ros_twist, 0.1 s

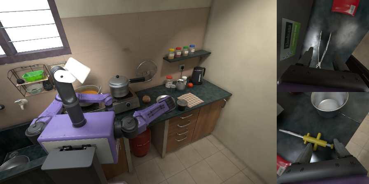R 510 -370 19, 53 -24 -82, -39 -92 2, 71. L 502 -39 100, 1 0 -100, -85 -53 0, 63. Base. Camera -432 -299 974, 83 -1 -55, -4 -100 -5

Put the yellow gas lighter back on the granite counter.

right_twist: {linear: {x: 0.000, y: 0.000, z: 0.000}, angular: {x: 0.00, y: 0.00, z: 0.00}}
right_gripper: {position: 0.086}
left_twist: {linear: {x: 0.000, y: 0.000, z: 0.000}, angular: {x: 0.00, y: 0.00, z: 0.00}}
left_gripper: {position: 0.063}
cmd_vel: {linear: {x: 0.000, y: 0.000}, angular: {z: 0.00}}
